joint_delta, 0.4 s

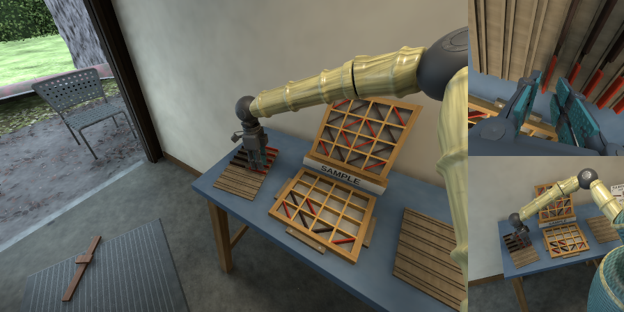R joints 118 13 52 91 116 75 -8, 783 -37 61, -7 -19 -98, 95 -32 0, 26. Torso joints 593. Base. Camera 171 -46 608, 76 13 -64, 14 -99 -4

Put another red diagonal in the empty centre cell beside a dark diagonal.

R487497493500490488506500 B500500500
